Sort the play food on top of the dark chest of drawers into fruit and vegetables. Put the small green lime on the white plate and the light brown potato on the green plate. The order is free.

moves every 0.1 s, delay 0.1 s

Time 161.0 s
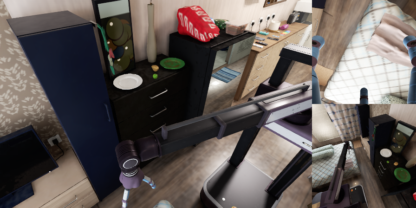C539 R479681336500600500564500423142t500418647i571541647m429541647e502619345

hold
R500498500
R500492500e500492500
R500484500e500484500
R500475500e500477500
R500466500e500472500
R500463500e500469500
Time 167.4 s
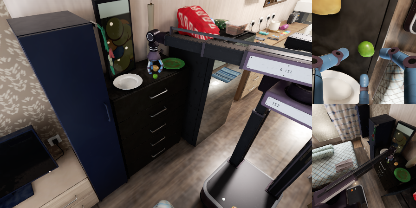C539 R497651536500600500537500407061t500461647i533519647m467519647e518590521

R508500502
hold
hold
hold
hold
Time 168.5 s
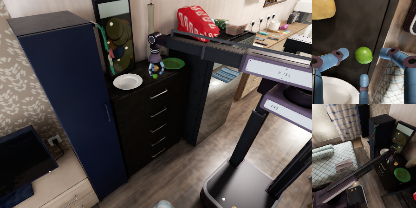C539 R499655536500600500537500407061t500461647i533519647m467519647e520594522

R500524500e500524501
hold
R500506500
hold
hold
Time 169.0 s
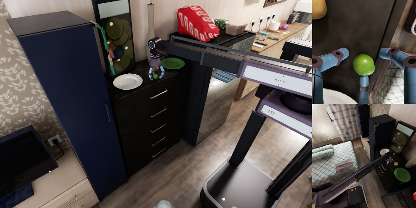C539 R499664536500600500537500407061t500461647i533519647m467519647e520602522

hold
Rt500505500i496497500m504497500
Rt500506500i495497500m505497500
Rt500506500
Rt500506500i495497500m505497500
Rt500506500i495497500m505497500
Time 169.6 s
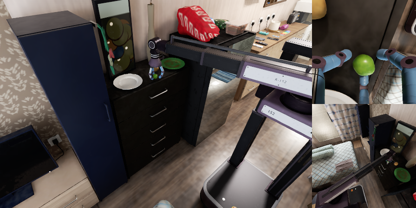C539 R499664536500600500537500407050t500467647i529517647m471516647e520602522

Rt500506500i495497500m505497500
Rt500506500i495497500m505497500
Rt500506500i495497500m505497500
Rt500506500i495497500m505497500
Rt500501499i499499499m502499499
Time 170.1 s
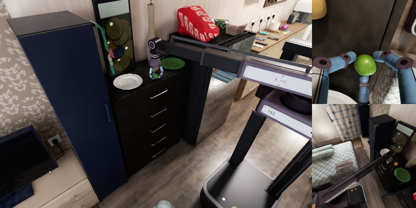C539 R499664536500600500537500407034t500476647i522513647m478513647e520602522

Rt500505498i493496497m507496497
Rt500510496i488493494m512493494
Rt500513494i484491492m516491492
hold
hold
Rt500511496
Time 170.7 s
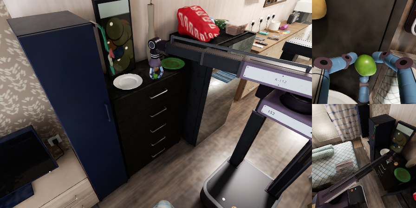C539 R499664536500600500537500407031t500478646i521512646m479512646e520602522

hold
hold
R500498500
R500492500e500492500
R500484500e500484500
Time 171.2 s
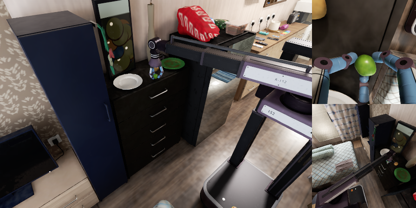C539 R499664536500600500537500407030t500478646i521512646m479512646e520602522

R500476500e500477500
R500472500e500472500
R500475500e500475500
hold
R500492500
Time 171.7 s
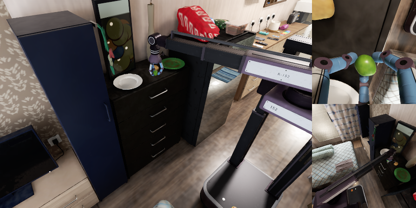C539 R499656536500600500537500407030t500478646i521512646m479512646e520594522

hold
hold
hold
R493500497
R485500495
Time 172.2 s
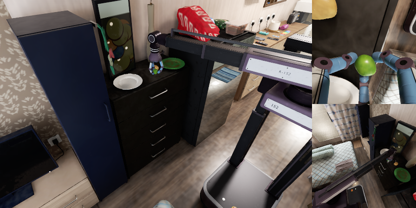C539 R499654536500600500537500407030t500478646i521512646m479512646e520592522

R473500491
R462500488
R452500484
R445500482
R441500481
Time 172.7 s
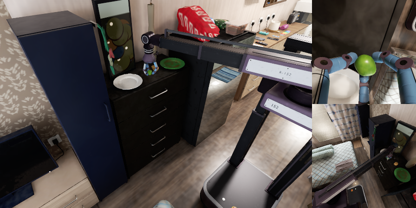C539 R487654532500600500537500407030t500478646i521512646m479512646e510592519

R439500481
R439500481
R440500481
R444500482
R451500484
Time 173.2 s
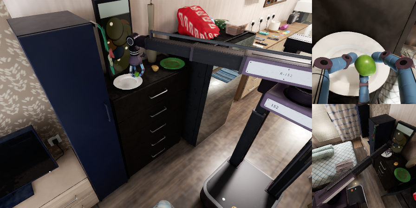C539 R464654525500600500537500407030t500478646i521512646m479512646e488592514

R462500488
R472500491
R483500495
Rt500511495m515493493
hold
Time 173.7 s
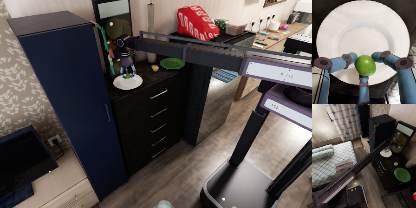C539 R451654521500600500537500407030t500478646i521512646m480512646e474592510

hold
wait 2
R500505500e500505500
R500513500e500514500
R500522500e500522500
R500526500e500526500
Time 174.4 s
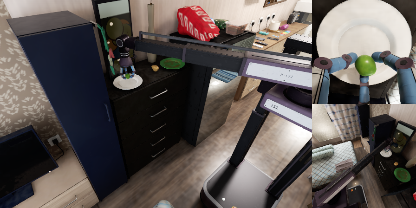C539 R451655521500600500537500407030t500478646i521512646m480512646e473593510

R500523500e500523500
hold
hold
hold
hold
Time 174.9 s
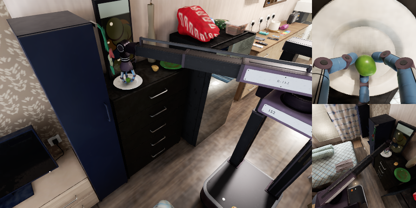C539 R450663521500600500537500407030t500478646i521512646m480512646e473601510

Rt500510496m514493494
Rt500505498i493496497m507496497
Rt500499500i500500501m500500501
Ri501500500m499501500
Rt500499500i501501500m499501500
Rt500498500i501501499m499501499
Rt500497499i502501499m498501499
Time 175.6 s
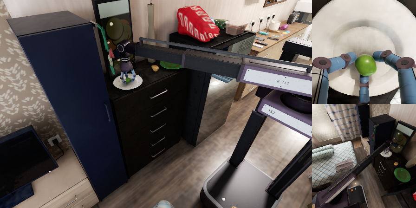C539 R451663521500600500537500407035t500476646i523513647m478513647e473601510

Rt500491500i508504500m493504500
Ri507504500
Rt500494501i504502501
Ri501501500
Rm499500500
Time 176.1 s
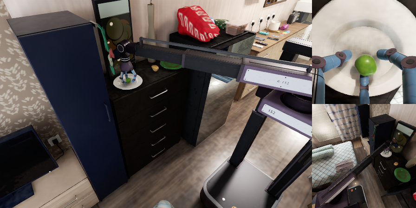C539 R451663521500600500537500407052t500467647i529517647m471517646e473601510

Rt500499500
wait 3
R500495500e500495500
R500486500e500486500
R500476500e500478500
R500469499e500472500
R500468499e500469500
R500473499e500473500
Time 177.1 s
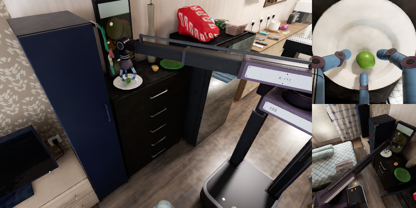C539 R451657521500600500537500407052t500466647i529517647m471517646e473596510

R500482500e500482501
hold
hold
hold
hold
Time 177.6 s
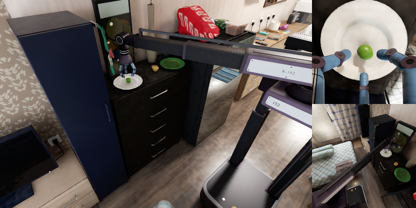C539 R451650520500600500537500407052t500466647i529517646m471517646e473589510

R506500505t500495500i504502500m495503500
R512500511500501500500t500490500i509505500m490505500
R523500521500503500500t500486500i513507500m487507500
R532500530500504500500
R541500539500505500500
R546500543500506500500
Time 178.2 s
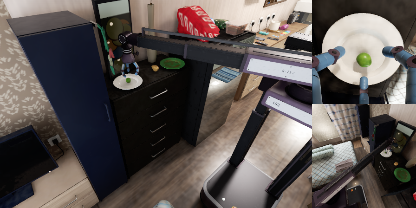C539 R456650526500600500535500406078t500453647i540523647m459523647e478589514

R549500547500506500500
R550500547500506500500
R551500548500506500500
R551500548500506500500
R551500548500506500500
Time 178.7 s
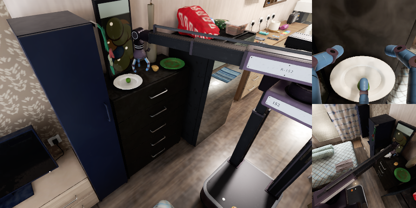C539 R474650543500600500527500404082t500451647i543524647m457524646e495589530

R550500547500506500500
R547500544500506499500
R541500538500505499500
R532500530500504499500
R523500522500503500500
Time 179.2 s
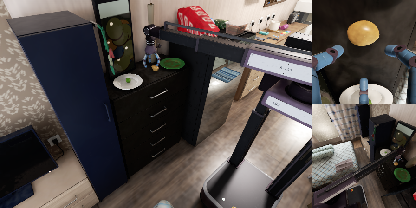C539 R493650561500600500520500402082t500451647i543524647m457524646e512589546

R514500513
hold
hold
hold
hold
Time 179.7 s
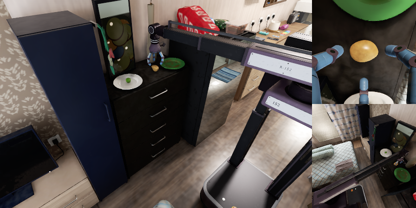C539 R499650567500600499517499401082t500451647i543524647m457524646e518589551

R500502500
R500509500e500509499
R500518500e500518499
R500527500e500525499
R500532500e500529499
R500532500e500531499
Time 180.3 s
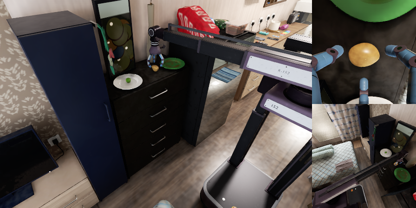C539 R499656567500600500517500401082t500451647i543524647m457524646e518593551

R500526500e500526499
hold
hold
R500502500
hold
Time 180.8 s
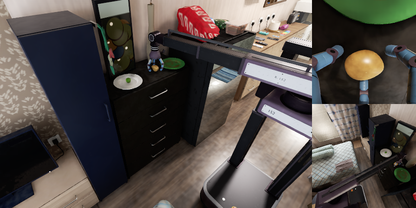C539 R499663567500600500517500401082t500451647i543524647m457524646e518602551

hold
Rt500503500i497498500m503499500
Rt500505500i496498500m505498500
Rt500505500i496498500
Rt500505500i496498500m504497500
Rt500505500i496498500m504497500
Rt500505500i496498500m504497500
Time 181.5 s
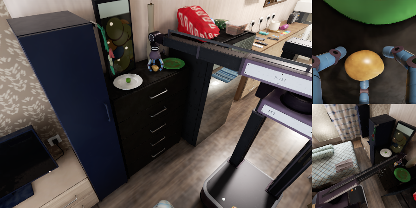C539 R499663567500600500517500401071t500457647i538522647m462522647e518602551

Rt500505500i496498500m504498500
Rt500505500i496497500m504498500
Rt500505500i496497500m504498500
Rt500505500i496497500m504498500
Rt500501500i499500500m504498500
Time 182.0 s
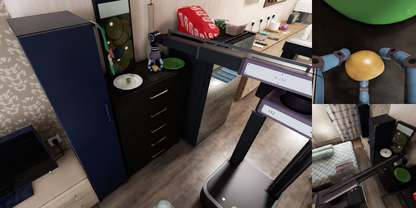C539 R499663567500600500517500401058t500464647i533519647m468518647e518602551

Rm504498500
Rm504498500
Rm504497500
Rm504497500
Rt500503499i498498499m501499499
Rt500508498i492495498m507496498
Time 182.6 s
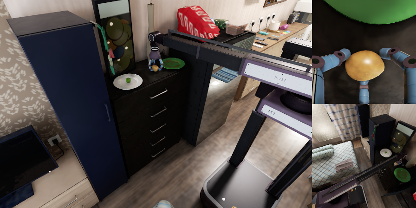C539 R499663567500600500517500401054t500464647i533519647m473515647e518602551

Rt500512497i486492496m513493495
Rt500513496i483490495m515491494
Rm515492494
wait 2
R500499499
R500494499e500494499
R500485499e500486499
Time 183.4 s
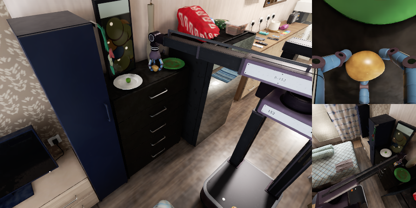C539 R499663567500600500517500401051t500467646i532519646m474515646e518602551

R500477500e500477499
R500472500e500472500
R500474500e500474500
R500482500e500482500
R500490500
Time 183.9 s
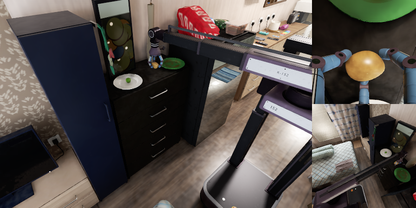C539 R499656567500600500517500401051t500467646i532519646m474515646e518594551

hold
hold
hold
R506500504500501500500
R514500508
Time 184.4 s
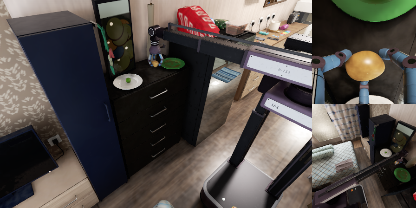C539 R499653567500600500517500401051t500467646i532519646m474515646e518592551

R526500516500502500500
R536500522
R545500528500502500500
R551500532500503500500
R554500534
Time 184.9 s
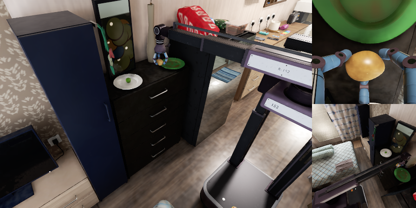C539 R510653574500600499515499401051t500467646i532519646m474515646e526592556

R555500534501503500500
R552500532501503500500
R546500528
R536500522500502499500
R526500516
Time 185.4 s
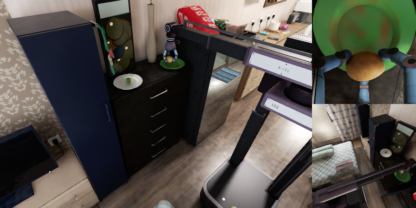C539 R530653587499600500511500401051t500467646i532519646m474515646e545592567

R515500509
R508500505
hold
hold
hold
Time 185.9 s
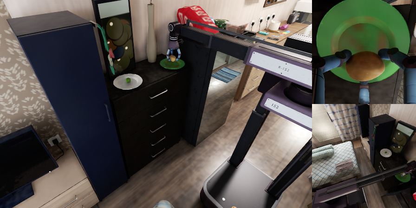C539 R535653590500600500510500401051t500467646i532519646m474515646e550592571

hold
R500502500i484491495m515493494
R500509500e501509500
R500517500e501518500
R500524499e501524500
R500525499e501526500
R500520499e501520500
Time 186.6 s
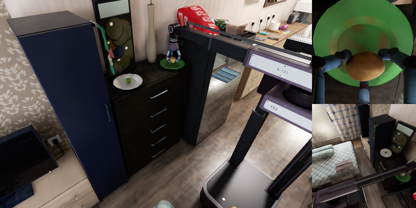C539 R535657590500600500510500401051t500467646i532519646m474515646e550596571

hold
hold
hold
hold
Rt500509498i488493497m512495496
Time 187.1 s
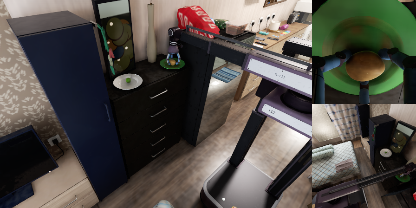C539 R535662590500600500510500401051t500466646i532519647m474515646e550601571

Rt500503499i496498499m504498499
Rt500499500i501500500m499500500
Rt500499500i501501500m499501500
Rt500498500i501501500m498501500
Rt500498500i502501500m498501500
Rt500494500i505503500m494504500
Rt500490500i508505500m489506500
Ri506503500m490506500
Ri502501500
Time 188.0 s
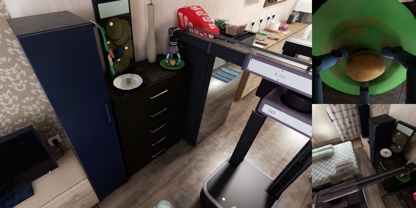C539 R535662590500600500510500401070t500457647i539523647m465520646e550601570

hold
hold
Rm499500500
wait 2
R500498500
R500493500e500493500
R500484500e500485500
R500475500e501477500
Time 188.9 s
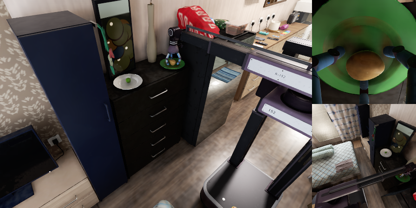C539 R535661590500600500510500401076t500454647i540523647m461523646e550600570

R500466500e501471500
R500462500e501469500
R500461500e501469500
R500462500e501469500
R500462500e501469500
